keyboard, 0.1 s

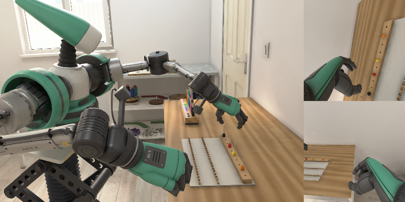R 28 312 500, 16 80 58, 96 1 -27, 13, tips 15 27 124, 15 67 126, 6 44 74, -10 41 66, -21 39 60. L 282 388 976, 19 83 53, -90 -7 43, 51, tips 15 -16 124, 24 -83 125, 6 -82 125, -10 -41 66, -21 -39 60. Base. Camera 522, -1 28 96, 100 5 0

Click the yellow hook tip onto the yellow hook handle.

L> r1 s6 k3 e2 j1 x19 thumb 0 -1 0 index 0 4 0 middle 0 3 0
